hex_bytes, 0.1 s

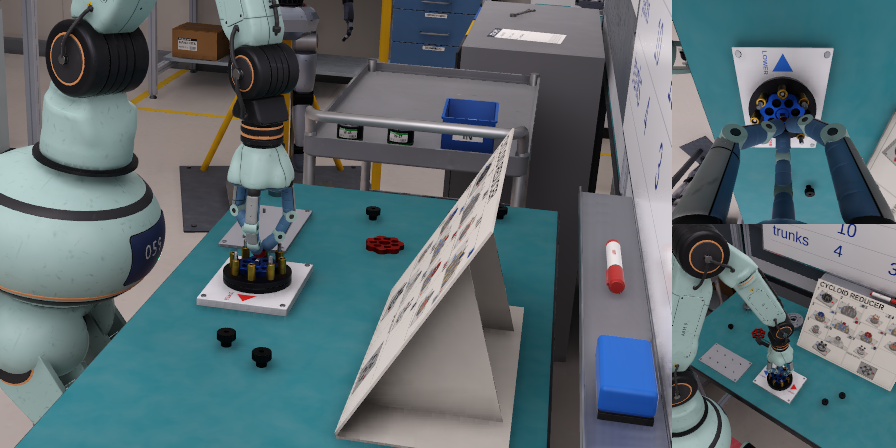R -83 584 1501, 0 100 0, 76 0 -66, 5, tips 0 -8 144, 10 5 145, -11 5 145. Base. Camera 656, 2 34 94, 100 -5 0

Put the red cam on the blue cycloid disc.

7FB7F7811800800800FFF800800800800800800800800800800800800
